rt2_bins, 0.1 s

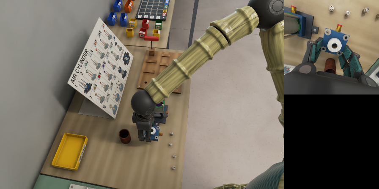R 632 -40 71, 0 0 -100, -33 94 0, 60. Base. Camera 403 276 921, 33 -46 -83, -86 -51 -7

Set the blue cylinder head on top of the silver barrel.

0 128 128 147 128 128 128 141 128 128 128
